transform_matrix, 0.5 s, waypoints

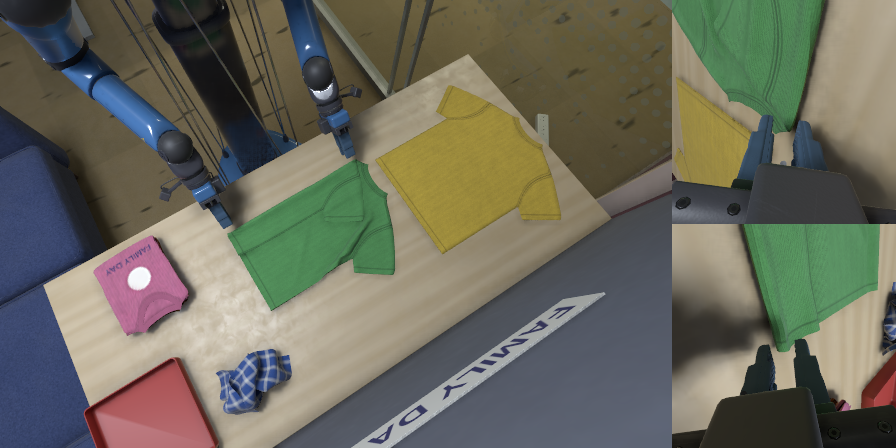R 300 -189 53, 64 0 -77, 77 0 64, 22. L 297 195 53, 64 0 -77, -77 0 -64, 22. Base. Camera 708 -89 993, -25 15 -96, 52 85 0
right matrix: 0.001 0.765 0.644 0.300 1.000 -0.002 0.000 -0.189 0.002 0.644 -0.765 0.053; gripper: 0.022
left matrix: 0.002 -0.766 0.643 0.297 -1.000 -0.002 0.001 0.195 0.000 -0.643 -0.766 0.053; gripper: 0.022
base: 0.000 0.000 0.000

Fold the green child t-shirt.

right matrix: 0.002 0.827 0.562 0.320 1.000 -0.001 -0.002 -0.188 -0.001 0.562 -0.827 0.088
left matrix: 0.002 -0.827 0.563 0.320 -1.000 -0.003 0.001 0.187 0.001 -0.563 -0.827 0.088
